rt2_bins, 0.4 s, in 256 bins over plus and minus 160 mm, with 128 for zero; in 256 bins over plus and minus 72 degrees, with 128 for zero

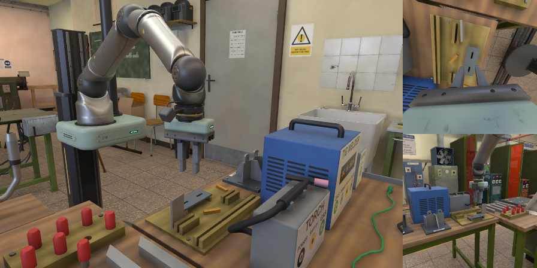R 677 -111 120, -1 1 -100, -96 -28 0, 25. Camera 1088 -561 354, -62 75 -24, 77 64 1

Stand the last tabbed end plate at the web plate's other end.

0 149 85 121 128 128 117 197
